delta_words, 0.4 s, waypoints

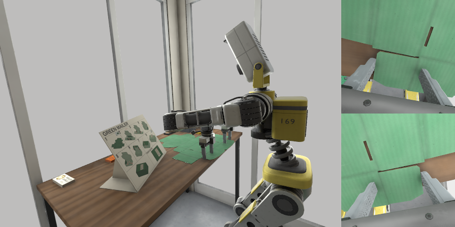R 390 420 1140, -3 100 -3, 66 4 75, 81. L 197 419 917, 3 100 3, 65 -4 76, 80. Base. Camera 438, -1 17 99, 100 7 0

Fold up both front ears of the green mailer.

R left 13 near 24 cw 5 close 1 L left 29 near 3 cw 5 close 1 B500500500
